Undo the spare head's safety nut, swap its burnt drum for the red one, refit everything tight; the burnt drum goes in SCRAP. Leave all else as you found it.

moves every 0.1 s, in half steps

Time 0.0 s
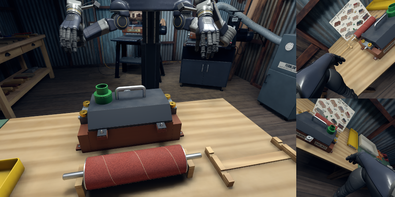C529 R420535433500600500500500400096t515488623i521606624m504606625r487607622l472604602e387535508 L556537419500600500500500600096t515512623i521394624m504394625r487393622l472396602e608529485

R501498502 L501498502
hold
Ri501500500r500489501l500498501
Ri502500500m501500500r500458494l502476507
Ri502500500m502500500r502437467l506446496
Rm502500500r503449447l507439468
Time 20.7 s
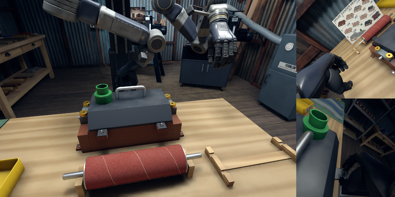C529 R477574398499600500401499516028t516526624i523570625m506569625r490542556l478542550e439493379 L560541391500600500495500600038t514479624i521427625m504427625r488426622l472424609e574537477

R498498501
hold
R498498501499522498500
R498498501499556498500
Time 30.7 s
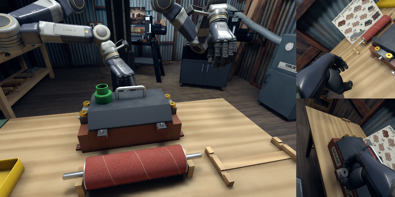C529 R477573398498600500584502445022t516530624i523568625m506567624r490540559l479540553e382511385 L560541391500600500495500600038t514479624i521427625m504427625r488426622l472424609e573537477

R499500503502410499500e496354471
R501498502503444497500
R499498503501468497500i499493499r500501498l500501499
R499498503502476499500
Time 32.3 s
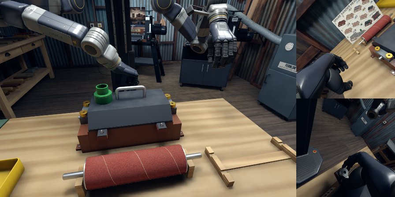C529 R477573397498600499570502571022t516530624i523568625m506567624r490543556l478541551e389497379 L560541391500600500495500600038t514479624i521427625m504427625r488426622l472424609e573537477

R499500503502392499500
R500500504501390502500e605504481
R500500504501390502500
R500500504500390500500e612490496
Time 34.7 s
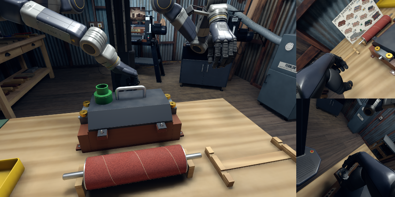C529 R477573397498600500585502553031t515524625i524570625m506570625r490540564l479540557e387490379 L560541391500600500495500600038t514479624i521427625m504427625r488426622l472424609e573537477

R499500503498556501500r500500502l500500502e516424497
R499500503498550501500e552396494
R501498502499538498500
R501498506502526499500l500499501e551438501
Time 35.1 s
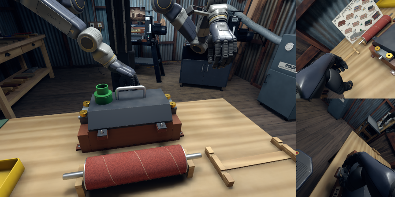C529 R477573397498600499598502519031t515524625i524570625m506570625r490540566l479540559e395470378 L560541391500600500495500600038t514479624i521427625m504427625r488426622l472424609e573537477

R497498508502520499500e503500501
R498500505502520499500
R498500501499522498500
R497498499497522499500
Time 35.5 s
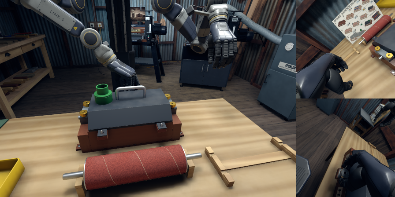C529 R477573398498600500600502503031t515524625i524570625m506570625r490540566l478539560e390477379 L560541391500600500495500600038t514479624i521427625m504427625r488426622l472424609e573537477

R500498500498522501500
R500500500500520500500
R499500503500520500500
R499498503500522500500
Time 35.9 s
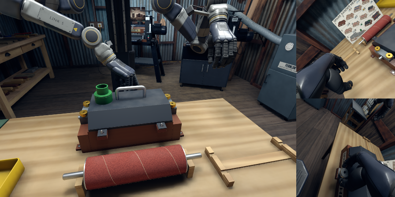C529 R477573398498600500599502487031t515524625i524570625m506570625r490540566l478539560e383489380 L560541391500600500495500600038t514479624i521427625m504427625r488426622l472424609e573537477

R499500503498542501500
R499500503498574501500e495626524
R499498503497598499500t500506500i500495500m500495500
R501498502497608499500e569632522
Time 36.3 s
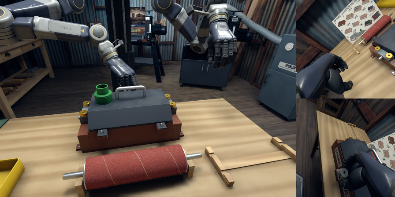C529 R477573398499600501580502440029t515525625i524569625m506569625r490540566l478539560e383513385 L560541391500600500495500600038t514479624i521427625m504427625r488426622l472424609e573537477

R502498504498604501500t500506500i500495500
R500500504498594501500t500501500i500498500m500499500e600584518
R498500505498548501500t502508498i499496499m500497499r500500499l501500499
R497500503499478503500t503515496i499493498m500494498r500500497l501500497
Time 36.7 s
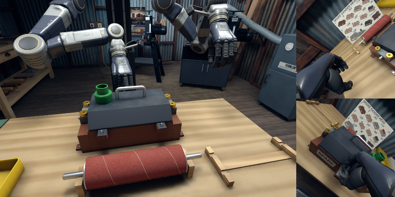C529 R477572398500600501530501405025t514527625i524567626m506567626r490540566l479539560e399531389 L561541391500600500495500600038t514479624i521427625m504427625r488426622l472424609e573537477

R496500502501426502500t503518494i499491497m500491496
R496500502500400500500m500492497r500500497l501500497e405400479
R496500502502392499500t501518494i499491497m500492497r500500497l501500497
R497500503503392501500i498491498e452356476
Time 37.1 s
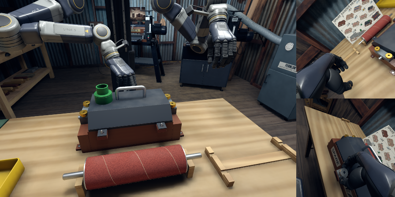C529 R477573398498600500583502445022t516530624i524566625m506566625r491540562l480539556e382511385 L560541391500600500495500600038t514479624i521427625m504427625r488426622l472424609e573537477

R499500503502410499500t500517495r500500497l500500498
R499498503502442499500m500491497r499500497l500500498
R499498503502464499500e527422486
R497500503502472499500
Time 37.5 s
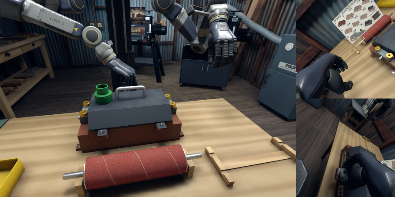C529 R477572398498600500600502491022t516529624i524566626m506566625r490540559l479539553e383488380 L560541391500600500495500600038t514479624i521427625m504427625r488426622l472424609e573537477

R497500503502472499500t500517495r500501498l500501499e543424489
R497500503500472500500
R497498503500474500500e557426496
R498500501498476501500i499490497r500501499l500501499
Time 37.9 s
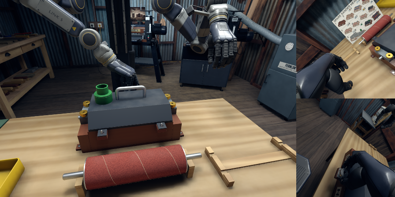C529 R477572398498600500599502512022t516529624i524566626m506566625r490541557l479540552e394472379 L560541391500600500495500600038t514479624i521427625m504427625r488426622l472424609e573537477

R498500501498468501500
R498500501500452500500e435608503
R498500501502442499500t499518495r500502499l500501499e444628508
R498498501502438499500
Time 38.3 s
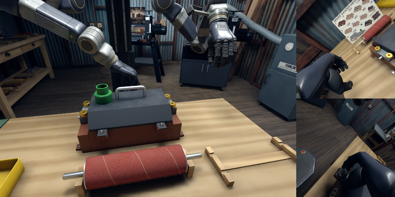C529 R477572398498600499590502543022t516529624i524566625m506565625r490542556l478541551e386488379 L560541391500600500495500600038t514479624i521427625m504427625r488426622l472424609e573537477

R498500501500422500500
R498500501500402500500e561542484
R499500503500392500500
R499500503500390500500e605508479
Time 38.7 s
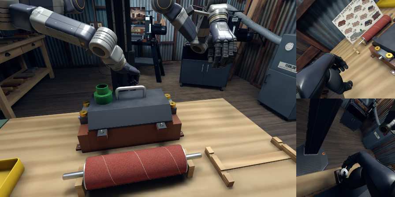C529 R477572397499600499543501590022t516529625i524566625m506566625r490543556l478542551e397499377 L560541391500600500495500600038t514479624i521427625m504427625r488426622l472424609e573537477

R499498503501390502500
R499498503501390502500e613492493
R499500503500390500500e606482501
R499500503500390500500e600474508
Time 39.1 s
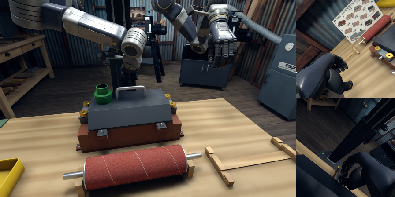C529 R478572397500600500462500592022t516529625i524566625m506566625r490543556l478542551e420497375 L560541391500600500495500600038t514479624i521427625m504427625r488426622l472424609e573537477

R499498503498390501500e589474513
R497498503498392501500e577476516
R497498503500400500500
R497500503500412500500e543480513
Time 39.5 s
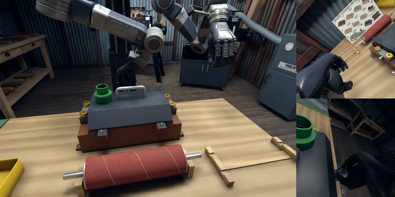C529 R478572398500600500407500537022t516529625i524566625m506566625r490543556l478542551e436493378 L560541391500600500495500600038t514479624i521427625m504427625r488426622l472424609e573537477

R496498502500444500500
Rt499515495i499492498m500493497
R498500501497500499500t499506498i499497499m500497499
R498500501497504499500t500499500i500501500m500501500
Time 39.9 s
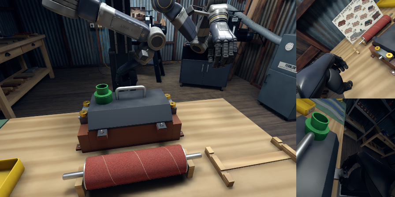C529 R478572398500600500401500514022t516529624i524566625m506566625r490543556l478542551e440491379 L560541391500600500495500600038t514479624i521427625m504427625r488426622l472424609e573536477

R496498502500504500500t500498500i500502500m500502500
R496498502500502500500t500497500i500503500m500503500
R498500501t500497500i500504500m500504500
Ri500503500m500502500
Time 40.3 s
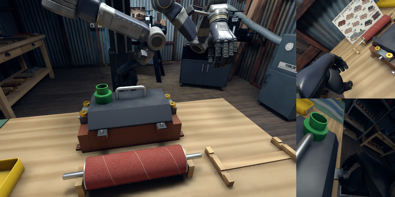C529 R478572398500600500401500516029t516525624i524570625m506570625r490543556l478542551e440491379 L560541391500600500495500600038t514479624i521427625m504427625r488426622l472424609e573536477

Rt500497500i500501500r500498504l500499503
Rt500498500
R496498502500514500500i499499500r500498507l501498506
R496498502500546500500l501499503e484508494
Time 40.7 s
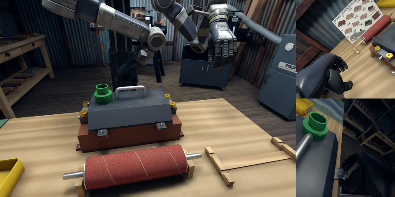C529 R478572398500600500402500520032t516523624i524571625m506570625r490541560l478540554e439491379 L560541391500600500495500600038t514479624i521427625m504427625r488426622l472424609e573536477

R498500501500576500500
R497500499499594498500r500500502l500500502e445520485
R496500500499604498500r500500502
R496500502500608500500e417514487
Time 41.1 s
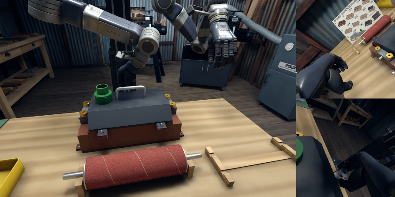C529 R478572397500600499436500577032t516523624i523570625m506570625r490540564l478539557e427495376 L560541391500600500495500600038t514479624i521427625m504427625r488426622l472424609e573537477

R496498502500608500500r500500502l500500502
R496498502500606500500e400510497
R496500502500606500500t499500500
R496500502498608501500e393498511
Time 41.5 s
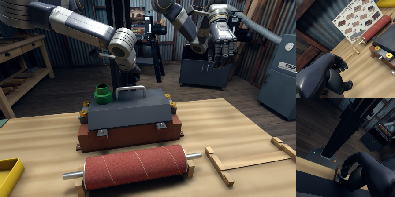C529 R477572397499600500513500599032t515523624i523570625m506570625r490540566l478539559e406498375 L560541391500600500495500600038t514479624i521427625m504427625r488426622l472424609e573537477

R495500502499608498500e398486517
R495498502499606498500
R497498503499598498500e429462519
R497500503499578498500
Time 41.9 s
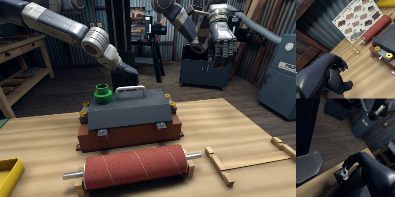C529 R477572397499600500580501560032t515523624i523570625m506570625r490540566l478539559e387492379 L560541391500600500495500600038t514479624i521427625m504427625r488426622l472424609e573537477

R499500503500560500500
R501500502500554500500e524416496
R499500503498548501500e569380493
R499500503498534501500
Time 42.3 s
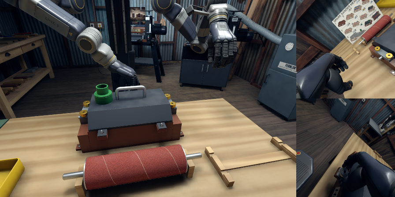C529 R477573397498600500597502522032t515523624i523570625m506570625r490540566l478539559e393473378 L560541391500600500495500600038t514479624i521427625m504427625r488426622l472424609e573537477

R501498506502522499500
R498498514506514499500e504494500
R499498507502516499500e434566495
R497498497497520499500e427580498
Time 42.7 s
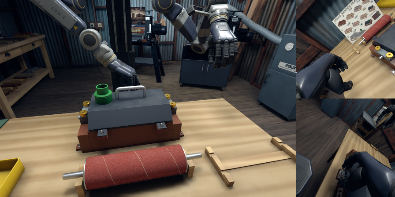C529 R477573399498600502600502509032t515523624i523570625m506570625r490540566l478539559e395470378 L561541391500600500495500600038t514479624i521427625m504427625r488426622l472424609e573537477

R498498495497520497500
R500498500497518499500
R503498501498518501500
R501500502500518500500
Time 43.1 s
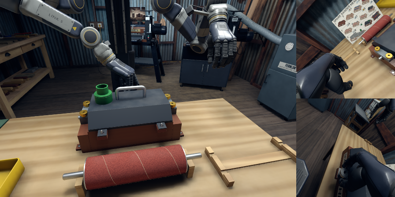C529 R477572398499600500600501494032t515523624i523570625m506570625r490540566l478539559e385483380 L560541391500600500495500600038t514479624i521427625m504427625r488426622l472424609e573537477

R499500503500518500500
R498500501500516500500
R498500501500518500500
R497500503498542501500
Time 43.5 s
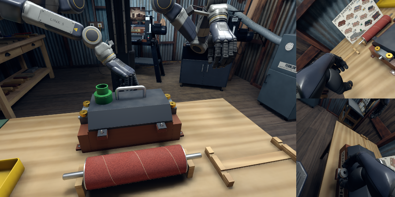C529 R477572398499600501598501480032t515523624i523570625m506570625r490540566l478539559e381493381 L560541391500600500495500600038t514479624i521427625m504427625r488426622l472424609e573537477

R500500504498576501500t500501500i500499500m500499500e498628525
R502498504499600498500t500505500i500495500m500495500
R501498502497608499500i500495500e574628519
R501498502498602501500t500505500i500495500m500495500
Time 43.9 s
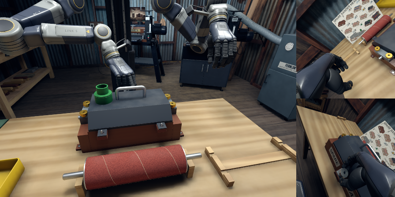C529 R477572398500600501564501423026t515526624i524567626m506568626r490540566l478539559e388521387 L560541391500600500495500600038t514479624i521427625m504427625r488426622l472424609e573537477

R499500503498590501500t501500500i500499500m500499500
R498502505499540503500t501507498i500497499m500497499r500500499e548536509
R497502503499472503500t502514496i499494498m500494497r500500497l501500497
R496500502500422500500t502517495i499492498m500491497e422424478
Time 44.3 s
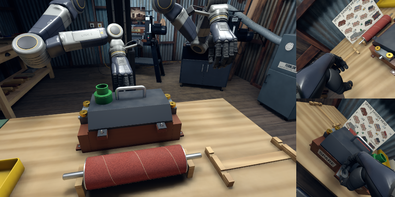C529 R478572398500600500540501409023t515528624i524565625m506566625r490541565l478539559e396529388 L561541391500600500495500600038t514479624i521427625m504427625r488426622l472424609e573537477

R495500502500400500500m500492497r500500497
R495500502500394500500t501517495i499492498r500500497l501500498e421376481
R497502503503392501500l500500498
R496500502502414499500t499515496r500500497l500500498
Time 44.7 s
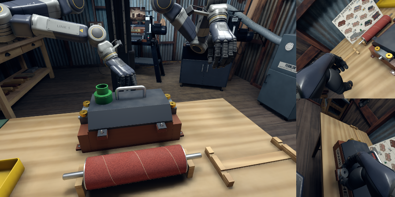C529 R477573398498600500593502464022t516529624i524566625m506567625r491540561l479540555e381502383 L560541391500600500495500600038t514479624i521427625m504427625r488426622l472424609e573537477

R498498501501450497500m500491497r499500497l500500498
R498500501502472499500e522434486
R498500501500478500500r500501497l500501498
R496500502500478500500
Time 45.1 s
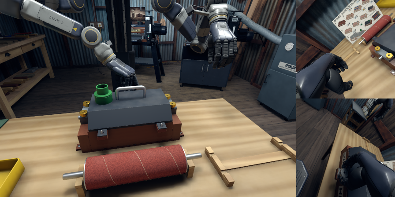C529 R477572398499600500600501492022t516529624i524565625m506566625r490540558l479540553e384486380 L560541391500600500495500600038t514479624i521427625m504427625r488426622l472424609e573536477

R497500503500478500500
R497500503500480500500r499501499l500501499
R496502506503478501500e559424495
R497500503500478500500
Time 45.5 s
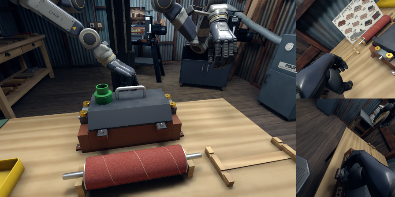C529 R477572398499600501600501508022t515529624i524565625m506567625r490542557l478541552e393472378 L560541391500600500495500600038t514479624i521427625m504427625r488426622l472424609e573537477

R499500498498482501500r500501499
R499502498498478501500
R498502501500462500500e422618502
R497500499502450499500e432634509
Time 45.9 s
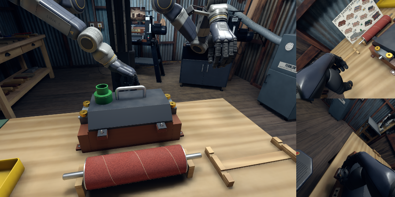C529 R477572398499600499596502528022t516529624i524565625m506566625r490542556l478541551e389480379 L560541391500600500495500600038t514479624i521427625m504427625r488426622l472424609e573537477

R497500499502444499500e469610510
R498502501500436500500
R498502501500416500500e543552489
R498500501500398500500t498516495r500501500
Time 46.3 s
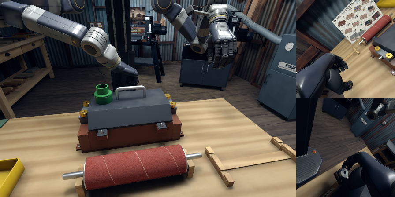C529 R477572398499600500570501572022t516529624i524565625m506566625r490542556l478541551e389497379 L560541391500600500495500600038t514479624i521427625m504427625r488426622l472424609e573537477

R500502500500392500500e598522478
R500502500501390502500
R501500502501390502500e617494487
R501502502500390500500
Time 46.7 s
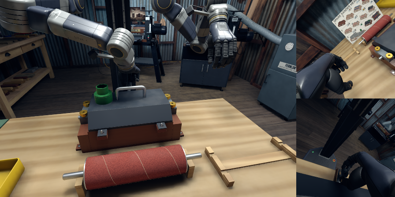C529 R477572397500600500495500600022t515529624i524565625m506566625r490543556l478541551e410499375 L560541391500600500495500600038t514479624i521427625m504427625r488426622l472424609e573537477

R499502503498390501500e606478502
R499502503498390501500e603470509
R499502503498390501500
R500502504500392500500e571484516
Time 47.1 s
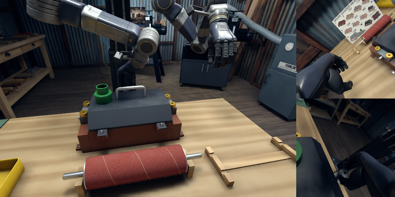C529 R478572397500600500423500564022t515529624i524565625m506566625r490543556l478541551e431494376 L560541391500600500495500600038t514479624i521427625m504427625r488426622l472424609e573537477

R500502504500402500500
R499502503498432501500t499510497i499495498m500495498
R499502503498500501500t500502500i500499500m500499500e505500502
R497502503498560501500t500499500i500501500m500501500e480512494
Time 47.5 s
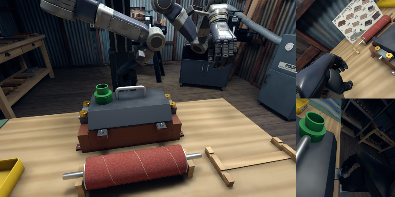C529 R478572398500600500404500528023t515529624i525566625m506567625r490543556l478541551e438492378 L560541391500600500495500600038t514479624i521427625m504427625r488426622l472424609e573537477

R496502502498592501500t500497500i500502500m500502500
R496502502500606500500t500497500i500503500m500503500e432524485
R496500500500610500500t500497500m500503500
R496498500500610500500i500502500m500501500e406516490
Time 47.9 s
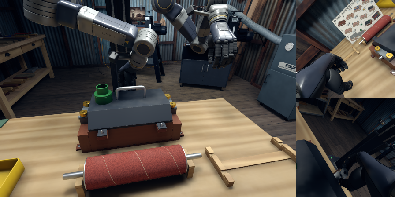C529 R478573398499600500449500586029t515525624i525569625m507570625r490543556l478541551e424497375 L560541391500600500495500600038t514479624i521427625m504427625r488426622l472424609e573537477

R496500502500608500500i499501500r500500503l500499504e404510495
R496500502497608499500i499501500r500498506l500499503
R495500502497608499500r500499504l501497504e389502511
R494498501499608498500r500498505l501498503e394490517
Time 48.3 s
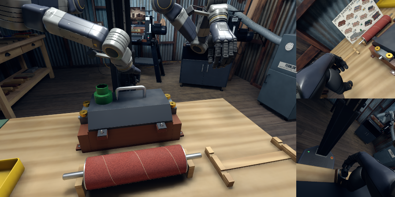C529 R477573398499600499529501596031t515524624i524570625m506570625r490542561l478540555e401498376 L560541391500600500495500600038t514479624i521427625m504427625r488426622l472424609e573537477

R496498502500608500500r500498504l501499503
R497500503500602500500m500501500e428468519
R497500503499580498500r500500502l500500502
R498498501499560498500e485446505
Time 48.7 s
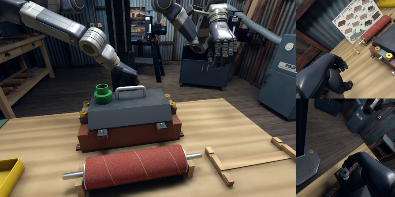C529 R477573398499600500586501551032t515524624i524570626m507571625r490540565l479539558e386491379 L560541391500600500495500600038t514479624i521427625m504427625r488426622l472424609e573537477

R501500502500554500500r500500501e515422495
R501500502500550500500l500501501
R501498502499538498500
R498498505499528498500e546438499
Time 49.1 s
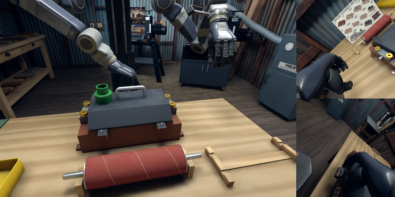C529 R477573397499600500598501518032t515524624i524570626m507571625r490540566l478539559e393473378 L560541391500600500495500600038t514479624i521427625m504427625r488426622l472424609e573537477

R498498505500522500500e513486501
R498500505502522499500e476532500
R497500503502522499500
R498498501500522500500
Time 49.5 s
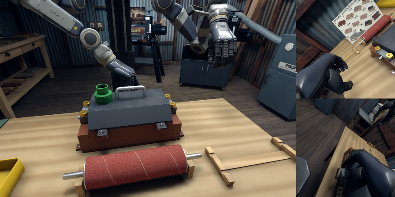C529 R477573398499600501600501501032t515524624i524570626m507571625r490540566l478539560e390476379 L560541391500600500495500600038t514479624i521427625m504427625r488426622l472424609e573537477

R500500500498522501500
R500500500497522499500
R499498503499522498500
R497500503500532500500
